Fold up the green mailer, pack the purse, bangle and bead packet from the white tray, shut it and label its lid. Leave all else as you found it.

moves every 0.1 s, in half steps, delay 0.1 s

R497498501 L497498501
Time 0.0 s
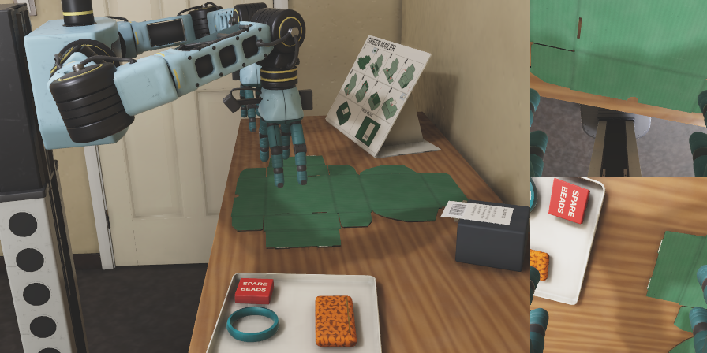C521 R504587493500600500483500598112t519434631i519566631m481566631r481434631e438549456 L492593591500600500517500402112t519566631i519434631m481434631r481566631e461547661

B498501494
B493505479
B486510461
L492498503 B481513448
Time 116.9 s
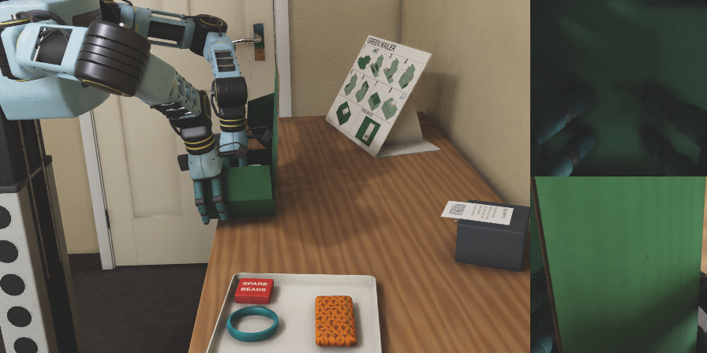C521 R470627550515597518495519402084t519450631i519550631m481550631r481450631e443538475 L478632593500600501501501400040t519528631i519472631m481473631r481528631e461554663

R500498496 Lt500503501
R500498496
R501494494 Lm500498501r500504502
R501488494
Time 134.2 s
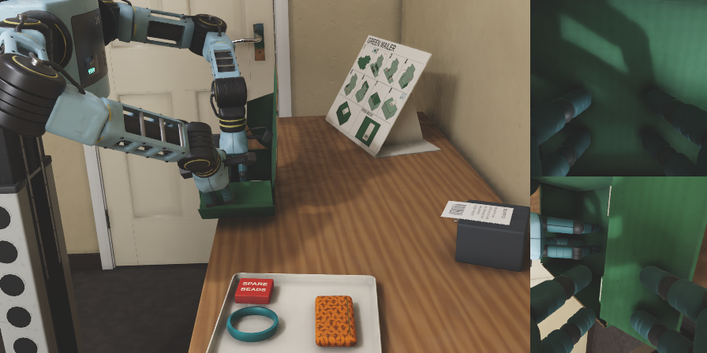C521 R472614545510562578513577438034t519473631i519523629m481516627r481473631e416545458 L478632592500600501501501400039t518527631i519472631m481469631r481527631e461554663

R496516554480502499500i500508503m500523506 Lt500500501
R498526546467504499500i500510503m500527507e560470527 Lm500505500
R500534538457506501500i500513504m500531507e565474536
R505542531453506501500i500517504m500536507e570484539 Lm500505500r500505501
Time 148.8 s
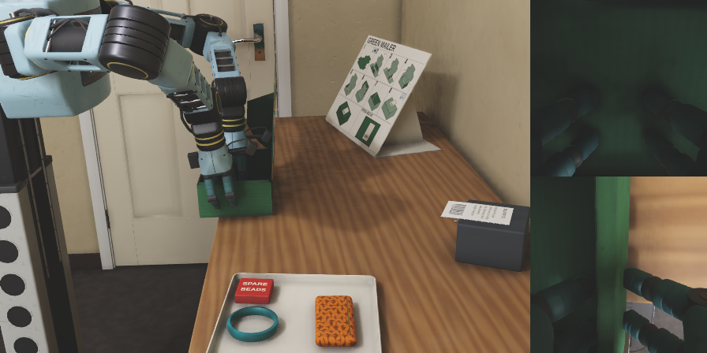C521 R474627553514598513501513401003t519490628i519509627m481509627r481489628e450533483 L478632592500600499500499400034t518526631i519476631m481476631r481530631e461554664

Lt500500501i500499501m500499501
R500490500503500499500t500516490i500482490m500482490r500526482 Lt501501501i500498501m500498501
Li500497501r500497501
Lt501502500m500497501
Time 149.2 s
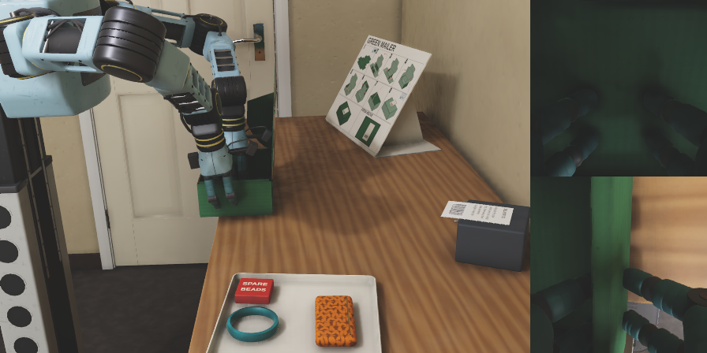C521 R474627553514598516502516401003t519490628i519509627m481509627r481489628e448534481 L478632592500600499500499400034t518526631i519476631m481476631r481529631e461554664

Li500496500m500496501r500496500
R502492501498500499500i500482491m500483491 Lt500503500i500495500
R502496501491502500500 Lm500495501
R501498503485502499500 Li500494501r500496501
R501502503480502499500 Lt500504501m500494502
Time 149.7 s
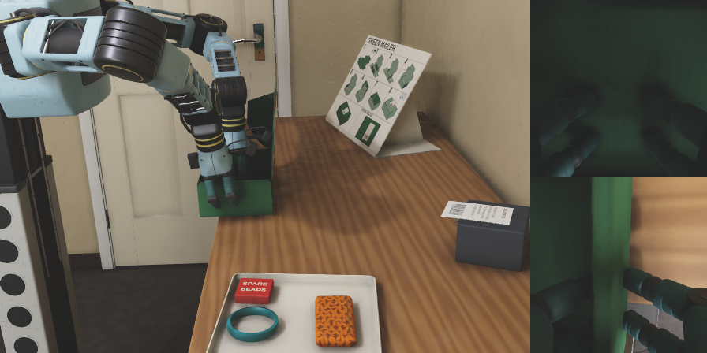C521 R474627553514598515501515401003t519490628i519509627m481509627r481489628e449534482 L478632592500600499500499400035t519526631i519475630m481475630r481529631e461554664

R501504503478502500500 Li500493502
R501506503478504500500 Li500492502m500493502
R501510503478504500500 Lm500492502
R502512501478504500500 Lt500503501i500491502
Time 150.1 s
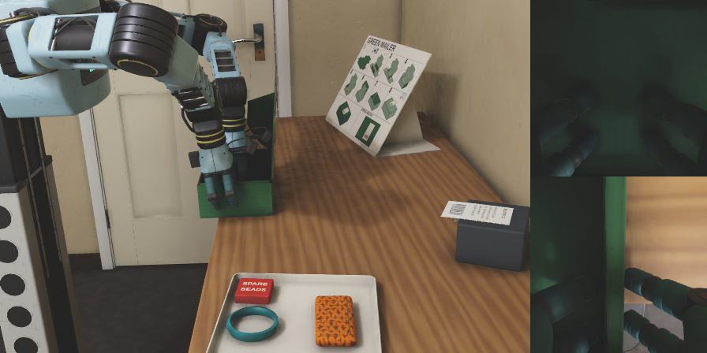C521 R474628553514599502500502400003t519490627i519509627m481509627r481490627e453533488 L478632592500600499500499400037t519527631i519475630m481475630r481529631e461554663

R500514500478502500500 Lm500491502r500496500
R500516500479502501500 Li500490502
R501516498484502501500 Lt500503500m500490502
R501516498t500512495i500477487m500478487r500521488 Li500489502m500489502r500495500
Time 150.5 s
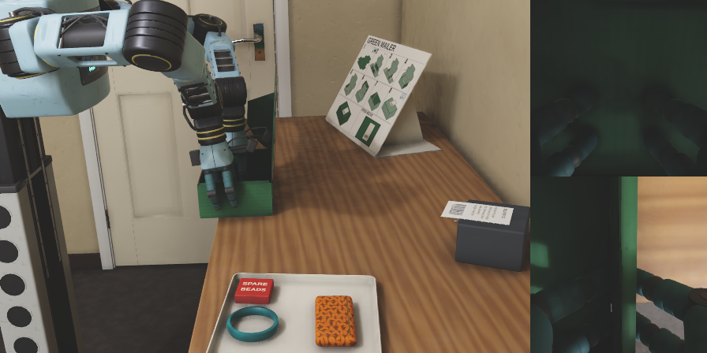C521 R474628553514598489498489401003t519491626i519510627m481510627r481491626e457533496 L478632592500600499500499400037t519528631i519475631m481475631r481529631e461554663

R501516498496500500500
Lt500502500i500488502m500488502
hold
Li500488502m500488502
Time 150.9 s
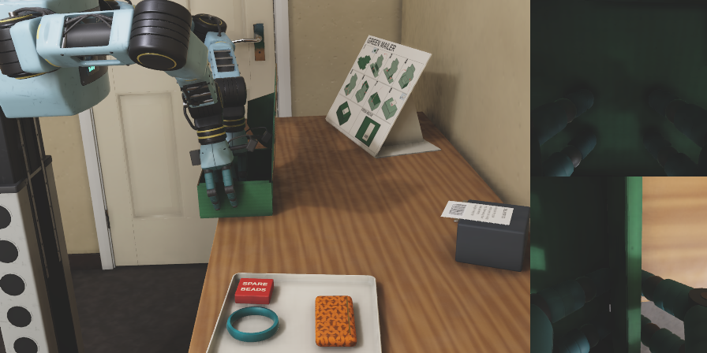C521 R474628553514598485497485401003t519491626i519510627m481510627r481491626e458533498 L478632592500600499500499400040t519530631i519474631m481474631r481528631e461554663

R502516496497500501500 Lm500488502
R502520496 Lt500500501i500488502m500487502
R501524498495500502500 Lt500499500
R502526496495502502500 Li500487502r500497500
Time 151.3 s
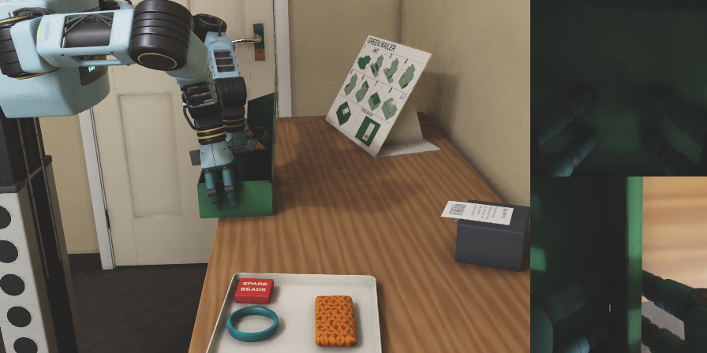C521 R474628553515598484497484401003t519491626i519510627m481510627r481491626e458533499 L478632592500600499500499400041t519530631i519473631m481473631r481527631e461554663

R502528496492502503500 Lt500498500m500488502
R500530496
R500530496495500502500 Lt500498500r500498500
R500530496 Li500492501m500492502r500499500
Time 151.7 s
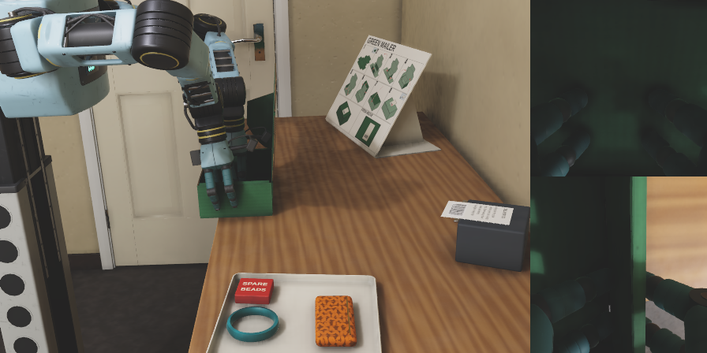C521 R474628553514597481496481402003t519492626i519511627m481511627r481492626e459533501 L478632592500600500500500400045t519530631i519469631m481468631r481526631e461554663

R500530496496500503500 Lm500494502
Li500495501m500496502
Lt500498500i500497501m500498501
Li500499501m500500501r500501500
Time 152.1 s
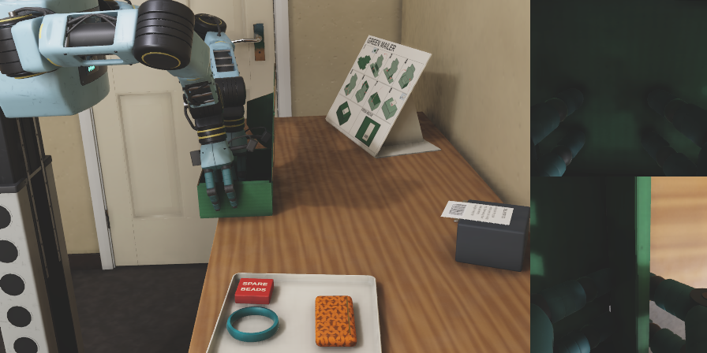C521 R474629553514597479496479402003t519493626i519511628m481511627r481493625e459534502 L478632592500600501499501400047t519529631i519466632m481465632r481526631e461554663

Rt500508497i500480489m500480490r500515493 Li500500501m500502501
R501526494t500506498i500483491m500484492r500512495 Li500501500m500503501
Rt500504499i500486493m500486494r500509497 L500524504497500501500i500502500m500504500
R500524496t500503500i500487495m500488495r500507498 Lt499497500i500503500m500506501
Rt500502500i500488495m500489495r500506498 L501524503i500504500
Rt500502500i500489496m500490496r500506499 Lt499496499i500504500m500507500r500501500
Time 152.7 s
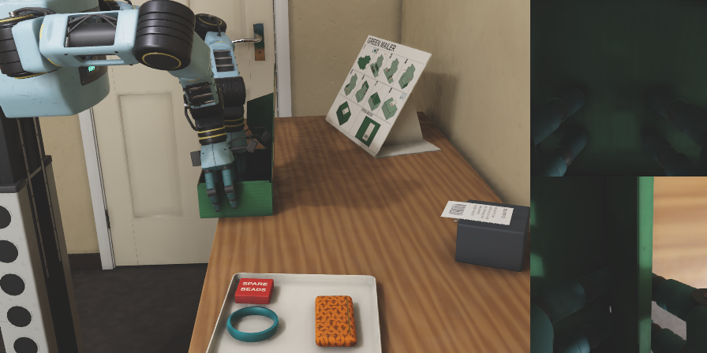C521 R474629553514597479496479402004t519492626i519512627m481512627r481492625e459534502 L478632593500600501499501400047t519530631i519467632m481466632r481528631e461554663

Ri500490496r500505499 Li500505500m500508500
Rt500502500m500491497 Lt500496500i500506500m500509500
Ri500491497 L500524500i500506500m500510500r500500501
Lm500510500
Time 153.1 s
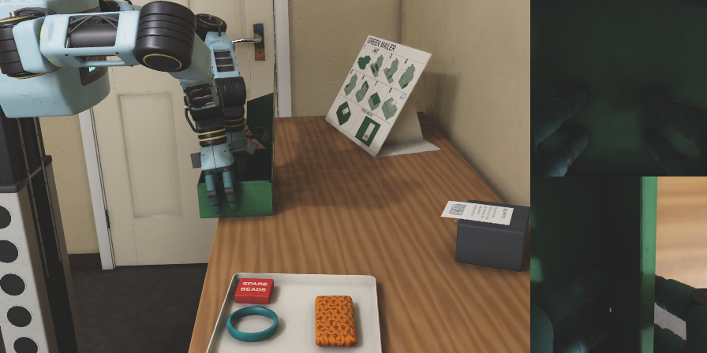C521 R474630553514597479496479402005t519491627i519512627m481512627r481491626e459534502 L478632593500600501499501400043t518527631i519468631m481467632r481529631e461554663

R502512496i500492497m500492497 Li500507499m500511499
Lt501498500m500512499r500499501
Li500508499m500513499
Lm500514499
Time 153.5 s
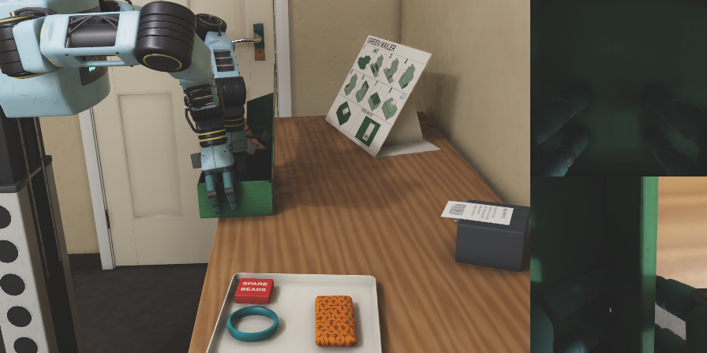C521 R474630553514597479496479402005t519491627i519512628m481512627r481491626e459534502 L478632593500600500499500400039t518527631i519472631m481467632r481529631e461554663

R500510496t499500500i500496499m500496499r500502500 Li500499500
R500504496t500498501i500498500m500499500r500499501 Lt500499500i500497500m500516498
R501500498t500497501i500500501m500500501r500498501
Ri500502501m500502501r500498501 Lt501500500m500517498r500498500
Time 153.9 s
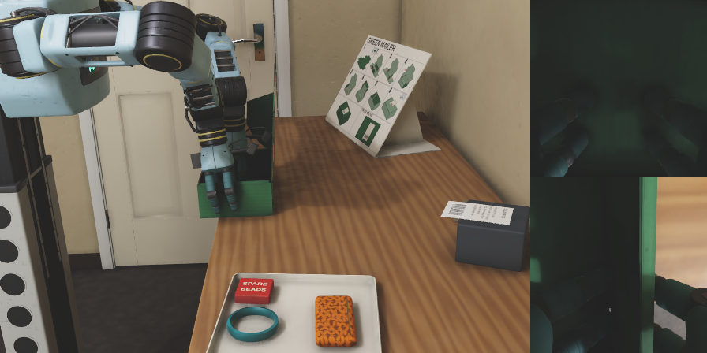C521 R474630553513597479496479402007t519489628i519512628m481512628r481489627e459534502 L478632593499600500499500400037t519527631i519474631m481468631r481529631e461554663

R503498499502500496500t500502501i500499501m500499501r500501501 Li500498501m500517498
R509498500503500488500t500502501i500499500m500499500r500501501 Lm500518498
R517496497504498478500 Lt500501501i500497501
R524494496507498468500t500502500i500497500m500498500r500503500 Lm500516498
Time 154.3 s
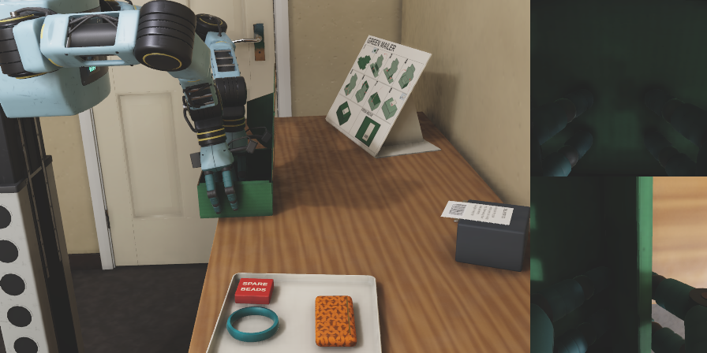C521 R475629553517596480495480402009t519488629i519513629m481513629r481488628e459534501 L478632593500600500499500400037t519526631i519473631m481474631r481528631e461554663

R526492497509498462500i500498500e496486494 Lt500502501i500497501
R528492498510496461500t500503499m500498500 Lt500504501m500494501
R530492497510496461500i500498500 Lm500488501r500500501
R530490497509496464500t500503499r500504499 Lt499505501m500487501
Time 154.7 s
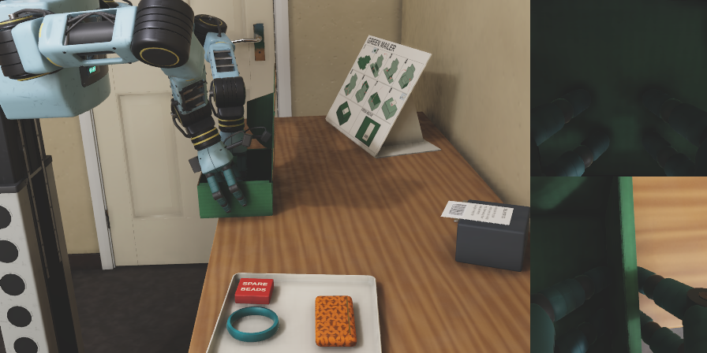C521 R480628553539591485494487401008t519489630i519512630m481512629r481488629e459532500 L478632593501600499499499400037t519525631i519472630m481483630r481527631e461554664

R530490497506496465500 Lt499506501m500489501
R530490499506496465500t500503499m500499500 Lm500490501
R530492499505498467500i500499499 Lt500506501i500498502m500491502r500501502
R525494499502498472500 Lt500506501
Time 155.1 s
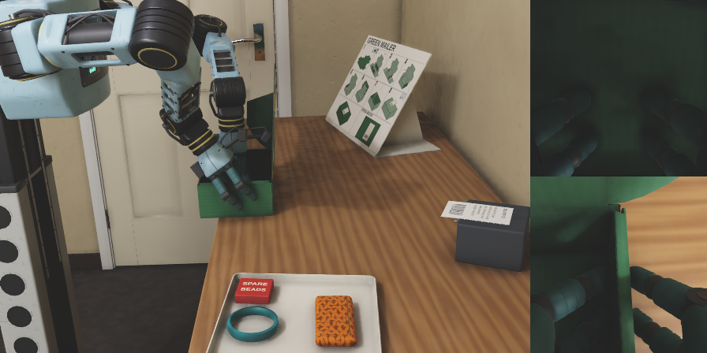C521 R485626553558581490494492400007t519489630i519512630m481512629r481489629e458533499 L478632593501600499499499400039t518526631i519472630m481475630r481527631e461554664

R521498499501500480500 Lm500492502
R516500499 Lt500504501r500502502
R512502499
Li500499502r500503502
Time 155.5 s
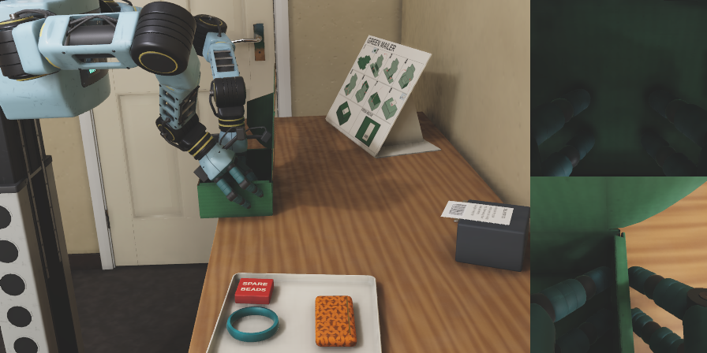C521 R488625553566574491493494400007t519490629i519512629m481512630r481489629e459535500 L478632592500600499499499400042t518530631i519471631m481473631r481526631e461554664

Lt500502500m500493501r500503501
Lt500501500m500493501r500504501
Lm500493501
Lt500499500m500494501r500504501
R504504500t500505498i500496499m500495499r500507497
R505510498t500506498i500495499m500494498r500508496 Lm500495501r500505501
R507514499i500494498r500508496 Lt501498500
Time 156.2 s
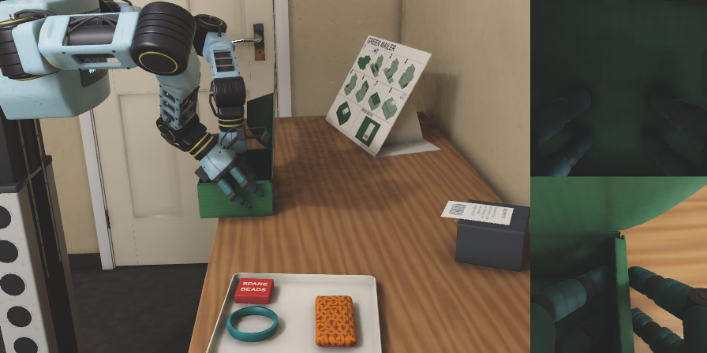C521 R489625553567574491493494400006t519490629i519512629m481512630r481489629e459535500 L478632593501600500499500400043t518531631i519472631m481471631r481527631e461554663

R505518498 Li500499501
R505520498 Lt500497500m500496501
R504522497 Lt500497500r500506501
R504520497
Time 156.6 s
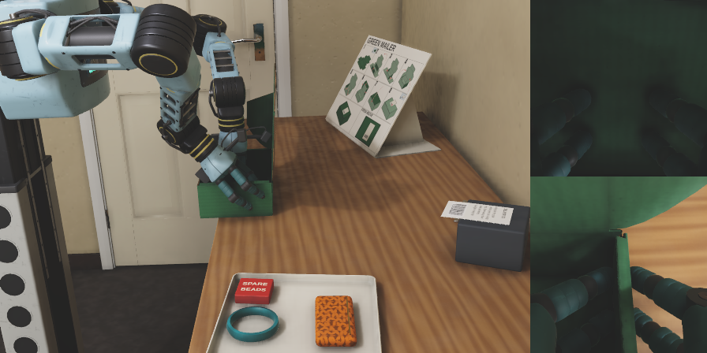C521 R489626553567574491493494400005t519491629i519512630m481512630r481491627e459536501 L478632593501600500499500400042t519530631i519472631m481471631r481527631e461554663

Lt500496500
Lr500507501
Lt500495499m500497501
hold
